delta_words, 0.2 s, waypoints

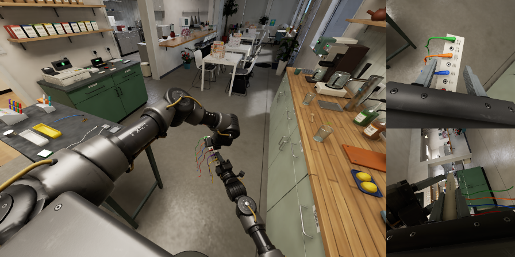R 137 620 472, -28 0 96, 1 100 0, 19. L 105 596 543, -13 81 57, 97 -1 23, 55. Head 24 41. Camera 727, 0 66 75, 100 0 0

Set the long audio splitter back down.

R up 1 tipaway 0 close 19 L left 3 down 14 away 10 tipaway 0
